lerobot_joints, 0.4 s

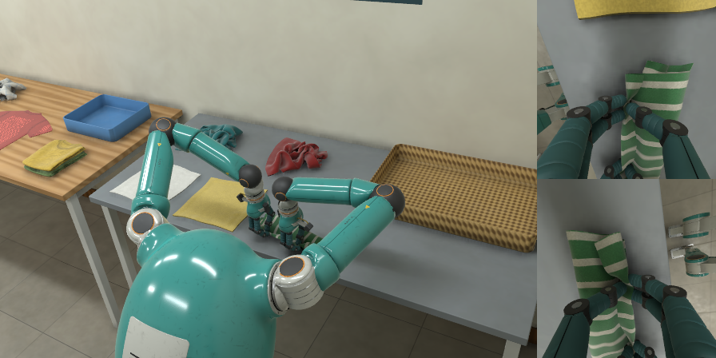R joints 126 53 -79 126 92 -87 -69, 406 -52 22, 14 -2 -99, -97 19 -14, 0, tips 0 -8 143, 12 9 145, -12 9 145. L joints 147 59 -106 126 -81 64 82, 425 73 24, 15 -3 -99, 97 -18 15, 0, tips 0 8 144, 12 -8 145, -12 -9 145. Torso joints 332. Base. Camera -695 -716 1153, 69 46 -56, 50 -86 -10
{"right_j1.pos": 125.6, "right_j2.pos": 53.4, "right_j3.pos": -79.1, "right_j4.pos": 125.9, "right_j5.pos": 92.4, "right_j6.pos": -86.8, "right_j7.pos": -68.7, "right_grip.pos": 0, "right_thumb_x.pos": 0.0, "right_thumb_y.pos": -8.4, "right_thumb_z.pos": 143.5, "right_index_x.pos": 11.5, "right_index_y.pos": 8.8, "right_index_z.pos": 145.3, "right_middle_x.pos": -11.5, "right_middle_y.pos": 9.2, "right_middle_z.pos": 145.3, "left_j1.pos": 146.8, "left_j2.pos": 59.0, "left_j3.pos": -106.1, "left_j4.pos": 126.4, "left_j5.pos": -81.2, "left_j6.pos": 64.1, "left_j7.pos": 82.2, "left_grip.pos": 0, "left_thumb_x.pos": 0.0, "left_thumb_y.pos": 8.2, "left_thumb_z.pos": 144.1, "left_index_x.pos": 11.5, "left_index_y.pos": -8.3, "left_index_z.pos": 145.4, "left_middle_x.pos": -11.5, "left_middle_y.pos": -8.6, "left_middle_z.pos": 145.4, "t1.pos": 332.4, "forward.pos": 0.0, "left.pos": 0.0, "turn_left.pos": 0.0}

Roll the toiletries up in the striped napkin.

{"right_j1.pos": 124.4, "right_j2.pos": 53.9, "right_j3.pos": -78.1, "right_j4.pos": 124.0, "right_j5.pos": 96.0, "right_j6.pos": -86.2, "right_j7.pos": -71.4, "right_grip.pos": 21, "right_thumb_x.pos": 0.0, "right_thumb_y.pos": -26.1, "right_thumb_z.pos": 146.2, "right_index_x.pos": 11.5, "right_index_y.pos": 18.7, "right_index_z.pos": 146.6, "right_middle_x.pos": -11.5, "right_middle_y.pos": 18.7, "right_middle_z.pos": 146.5, "left_j1.pos": 145.8, "left_j2.pos": 58.7, "left_j3.pos": -105.2, "left_j4.pos": 123.8, "left_j5.pos": -76.0, "left_j6.pos": 65.8, "left_j7.pos": 78.1, "left_grip.pos": 15, "left_thumb_x.pos": 0.0, "left_thumb_y.pos": 19.0, "left_thumb_z.pos": 145.5, "left_index_x.pos": 11.5, "left_index_y.pos": -18.1, "left_index_z.pos": 146.5, "left_middle_x.pos": -11.5, "left_middle_y.pos": -17.9, "left_middle_z.pos": 146.5, "t1.pos": 332.4, "forward.pos": 0.1, "left.pos": 0.0, "turn_left.pos": 0.0}
